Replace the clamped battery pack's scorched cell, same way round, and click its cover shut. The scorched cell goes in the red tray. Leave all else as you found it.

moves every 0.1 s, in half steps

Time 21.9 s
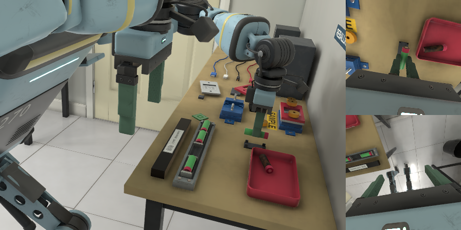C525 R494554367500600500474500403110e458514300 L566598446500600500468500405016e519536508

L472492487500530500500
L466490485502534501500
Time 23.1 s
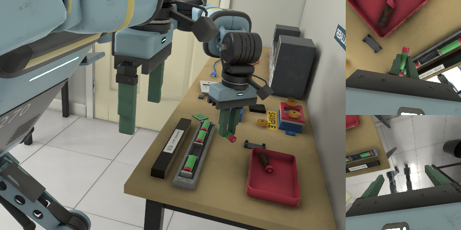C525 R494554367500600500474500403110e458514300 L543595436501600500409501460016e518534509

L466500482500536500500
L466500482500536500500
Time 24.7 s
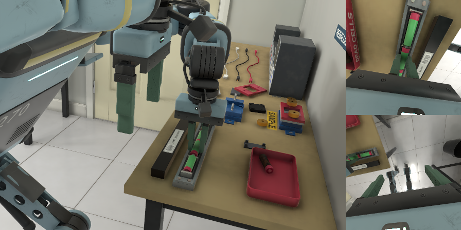C525 R494554367500600500474500403110e458514300 L526602427501600500403501525016e520538503

L499548502
L499546502500500503500e502512497
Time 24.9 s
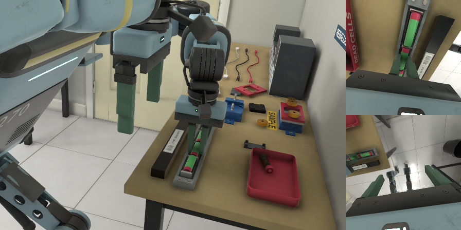C525 R494554367500600499474500403110e458514300 L526603427501600499403502525016e520539503

Le502512497
hold
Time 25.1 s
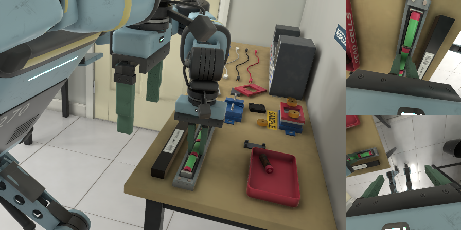C525 R494554367500600499474500403110e458514300 L526603427502600499403502525016e520538503

L498542503
L498540503
L498532503
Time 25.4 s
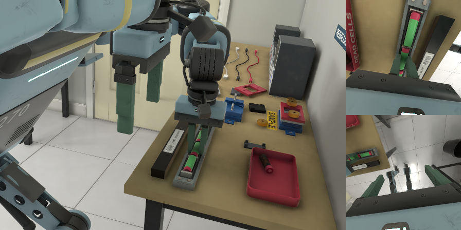C525 R494554367500600500474500403110e458514300 L526603427502600499403502525016e520538503

L499522502
L499512502
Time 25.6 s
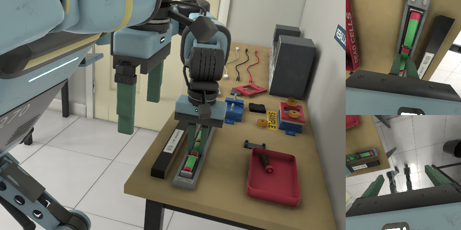C525 R494554367500600500474500403110e458514300 L526603427501600499403501525016e520538503

L499504502502500501511
L499502502502500501500
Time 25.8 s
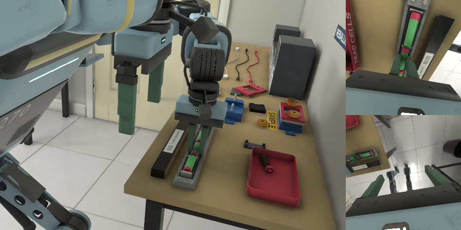C525 R494554367500600500474500403110e458514300 L526603427501600499403501525017e520538503

hold
hold
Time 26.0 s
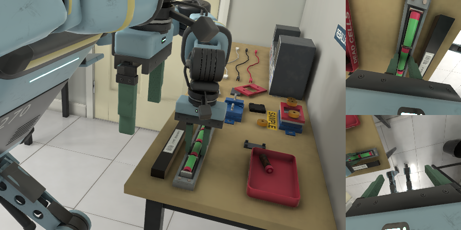C525 R494554367500600500474500403110e458514300 L525603427500600500403500526027e520538503

L500496500
L502484501
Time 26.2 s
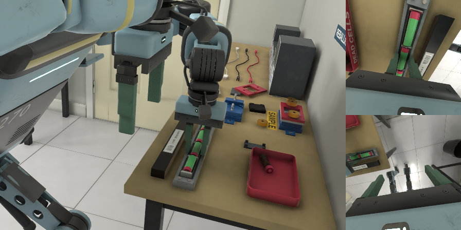C525 R494554367500600500474500403110e458514300 L525603427500600500403500526027e520538503

L499468502500500500516
L490462510
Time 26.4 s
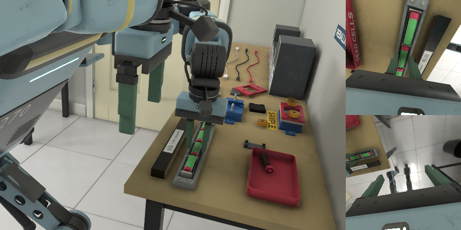C525 R494554367500600500474500403110e458514300 L525600427500600500403500526031e520536504

L477466520
L460480540
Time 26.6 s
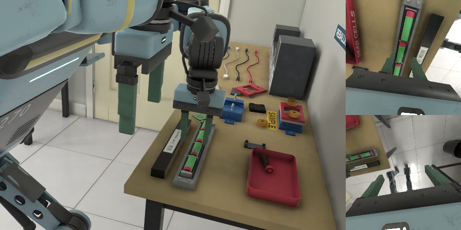C525 R494554367500600500474500403110e458514300 L523596429500600500403500526043e519535506

L447496550e480494550
L452502544e481494541
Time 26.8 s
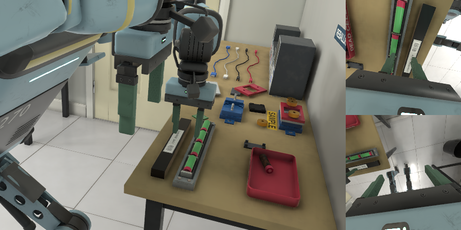C525 R494554367500600500474500403110e458514300 L517595435501600500403501526043e517534512

L466502529
L484502515
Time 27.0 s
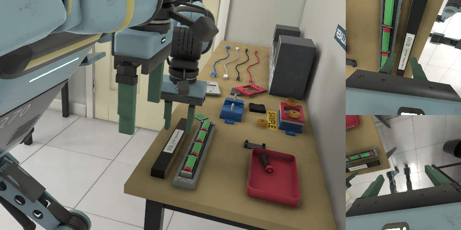C525 R494554367500600500474500403110e458514300 L513595438501600500403501526043e515534515

hold
hold
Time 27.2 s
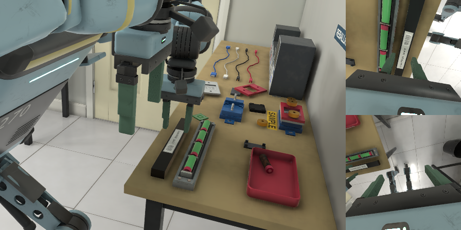C525 R494554367500600500474500403110e458514300 L513595439501600500403501526043e515534516

hold
hold
L497512500
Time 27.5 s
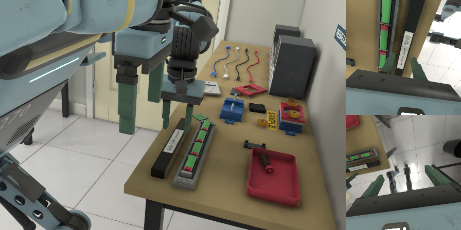C525 R494554367500600500474500403110e458514300 L513596439501600500403500526043e515534516

L497524500
L499540502
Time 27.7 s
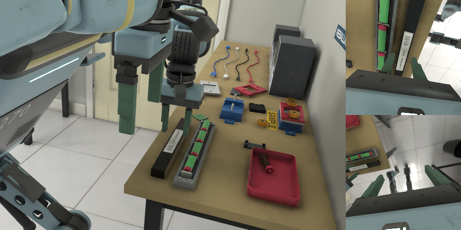C525 R494554367500600500474500403110e458514300 L513599439501600500403501525043e515535516

L499548502499500502500
L500542500
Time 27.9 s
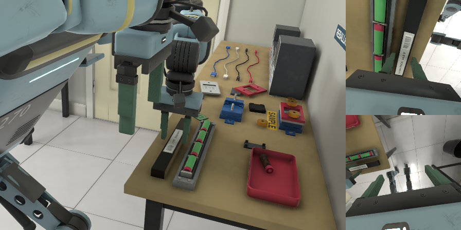C525 R494554367500600500474500403110e458514300 L512605439500600500403500525043e516538516

L500530500500500500500
L498516499
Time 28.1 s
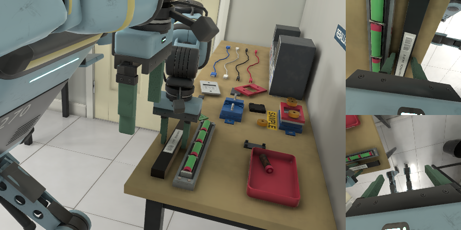C525 R494554367500600500474500403110e458514300 L513607439500600500403500525043e516540515

hold
L500500500
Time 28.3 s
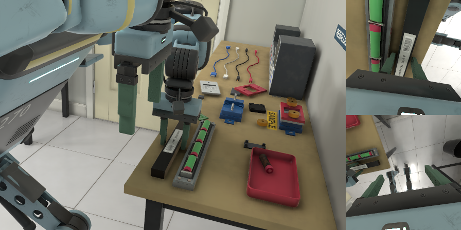C525 R494554367500600500474500403110e458514300 L512608439500600500403500525043e516540515

L500500500500500500460
L500500500500500500460
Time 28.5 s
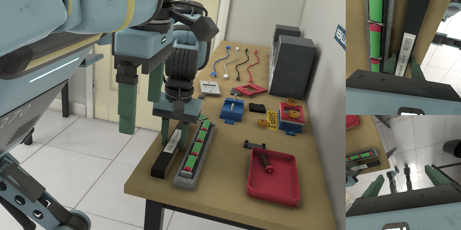C525 R494554367500600500474500403110e458514300 L512608439500600500403500525031e516540515

L500500500500500500464
hold
L500498500
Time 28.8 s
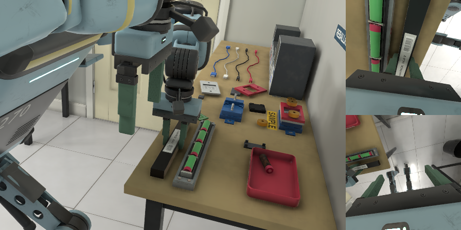C525 R494554367500600500474500403110e458514300 L512608439500600500403500525030e516540515

L500490500
L502478501
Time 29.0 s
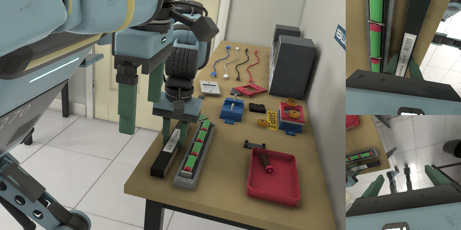C525 R494554367500600500474500403110e458514300 L512607439500600500403500525030e516540515

L502464501e496474502
L500456500
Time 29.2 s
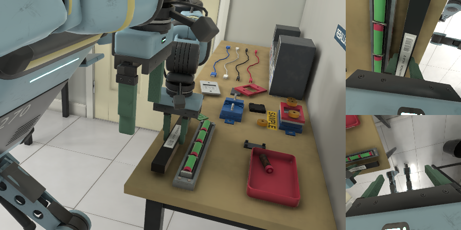C525 R494554367500600500474500403110e458514300 L513603439500600500403500525030e516538516

L500460500
L500472500
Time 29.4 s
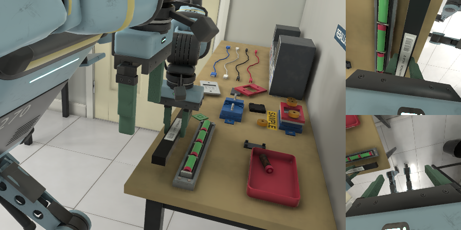C525 R494554367500600500474500403110e458514300 L512598439500600500403500526030e515535516

L500486500
hold
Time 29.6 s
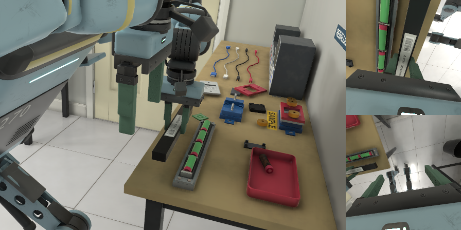C525 R494554367500600500474500403110e458514300 L512596439500600500403500526030e515534516

hold
L518500496
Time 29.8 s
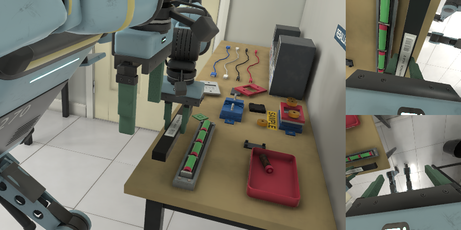C525 R494554367500600500474500403110e458514300 L512596439500600500403500526030e515534516

L536500492
L555498487
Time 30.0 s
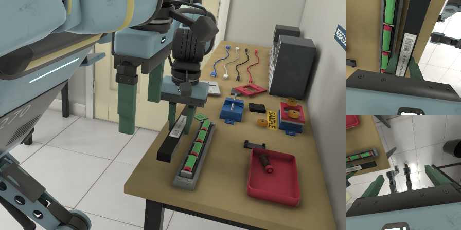C525 R494554367500600500474500403110e458514300 L516596438500600500403500526030e515535515

L566500482
L554510485
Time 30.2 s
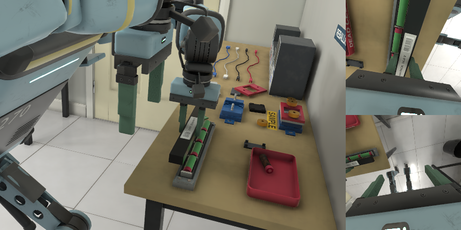C525 R494554367500600500474500403110e458514300 L523596436499600500403499525030e516535513

L532520491e506504485
L514528495
